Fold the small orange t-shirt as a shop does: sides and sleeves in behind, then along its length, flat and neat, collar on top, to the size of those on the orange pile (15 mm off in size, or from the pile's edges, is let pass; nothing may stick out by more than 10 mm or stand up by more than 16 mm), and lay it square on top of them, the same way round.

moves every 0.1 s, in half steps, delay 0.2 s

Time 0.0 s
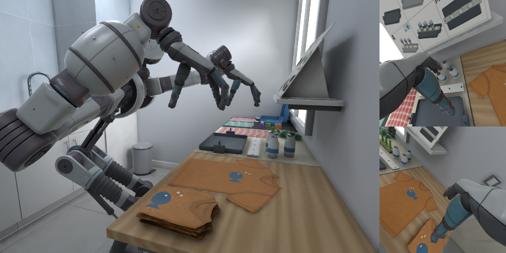C511 R503516410500600500600500499119t521486652i530630654m506630655e399535374 L564524519500600500400500501119t522514652i530370654m506370654e528485634

hold
R504502501500498500500t500503501i500497501m500496500 L495502497500502500500t500497501i500503501m500504500
R509508501500496500500t500507501i500493501m500493500 L490506490500508500500t500493501i500507501m500507500
R513512502500492500500t500510501i500490501m500490500 L486510485500512500500t500490501i500510501m500510500
R515516503500490500500t500511500i500490500m500489500 L483512483500514500500t500489500i500510500m500511500
R519516504500490500500t500510500i500490500m500489500 L479514478500514500500t500490500i500510500m500511500
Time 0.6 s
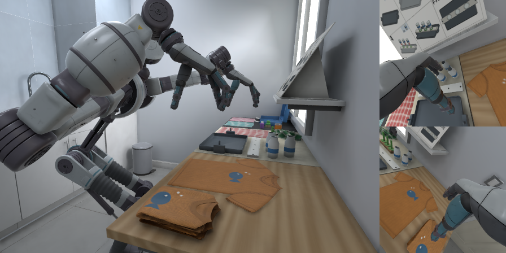C511 R504517410500600500600500501113t521491653i530624655m506625654e399535374 L562524517500600500400500504113t522509653i530376655m506375654e528486634

R521518505500488500500t500510500i500490500m500489500 L475516476500516500500t500490500i500510500m500511500
R524520504500486500500t500511500i500489500m500489500 L474518475500520500500t500489500i500511500m500511500
R525522505501486498500t500512500i500490500m500489500 L472520473500522500500t500489500i500511500m500511500
R528524505501486498500t500512500i500490500m500489500 L469522471499522502500t500488500i500511500m500511500e505514493
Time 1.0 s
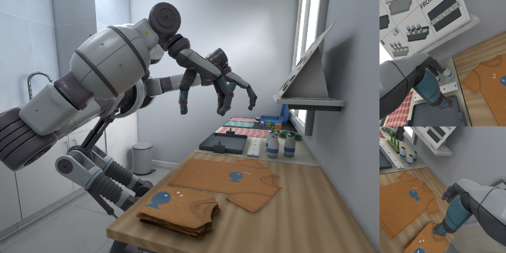C511 R508520411499600500600501510086t522504653i530611655m506611654e399534373 L558527513501600500401500516086t522496653i530389655m506389654e529488632

R530526506500484500500t500511500i500490500m500489500e504500498 L465522466499524502500t500489500i500511500m500511500e506512492
R532528507500482500500t500510500i500490500m500490500e507488497 L463524465500526500500t500490500i500510500m500510500e508514488
R534528507501480498500t500503500i500497500m500499500 L463524462500528500500t500493500i500505500m500505500e507520486
R534532507501480498500t501514498i500490498m500495499 L460528463499528502500t500498500i500503500m500503500e507522486
